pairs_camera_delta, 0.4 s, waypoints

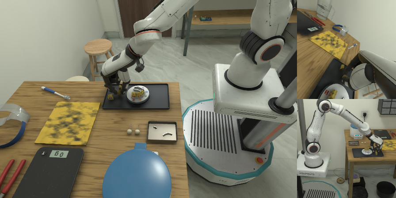R -131 -36 698, 2 66 75, -99 -6 8, 0, tips 19 53 176, 24 84 178, 8 62 96, -14 58 86, -31 58 77. Base. Camera 528, -5 -65 -76

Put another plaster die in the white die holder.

position x=-1 y=-16 z=-19 grip=+1 thumb thumb_x=+1 thumb_y=+4 thumb_z=-1 index index_x=+0 index_y=-4 index_z=-1 middle middle_x=+0 middle_y=+0 middle_z=+0 ring ring_x=+0 ring_y=+0 ring_z=+0 little little_x=+1 little_y=+0 little_z=+0 | base forward=+0 left=+0 turn_left=+0.0
